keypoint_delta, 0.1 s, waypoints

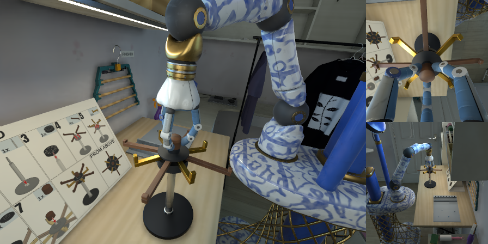R 0 208 348, -1 100 1, 63 1 -78, 25, tips 0 -20 146, 18 10 146, -18 11 146. Base. Camera 1316, 4 41 91, 100 -9 0

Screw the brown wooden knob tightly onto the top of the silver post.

R500499499528500497472499506t500508496i488495495m511492495 B500500500
